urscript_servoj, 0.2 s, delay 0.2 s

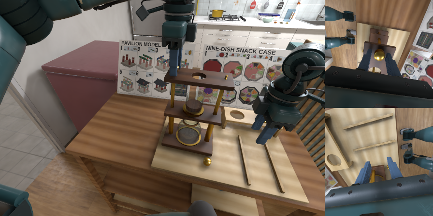R joints 113 44 -110 107 -75 82 149, 441 -185 172, 0 0 -100, -100 0 0, 43. L joints 118 18 -98 73 -65 99 -39, 502 74 314, 0 -1 -100, 100 -7 0, 36. Torso joints 384. Base. Camera 112 20 492, 75 18 -64, 23 -97 0
servoj([1.9726, 0.7670, -1.9155, 1.8623, -1.3122, 1.4334, 2.6020]) # right
rq_move(156) # right
servoj([2.0541, 0.3161, -1.7031, 1.2714, -1.1362, 1.7207, -0.6821]) # left
rq_move(171) # left
set_torso([0.384])
set_base([0.000, 0.000, 0.0000])

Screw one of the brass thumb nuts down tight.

servoj([1.9736, 0.7670, -1.9150, 1.8620, -1.3113, 1.4343, 2.6018]) # right
servoj([2.1232, 0.3027, -1.8182, 1.2670, -1.0453, 1.6625, 0.1885]) # left
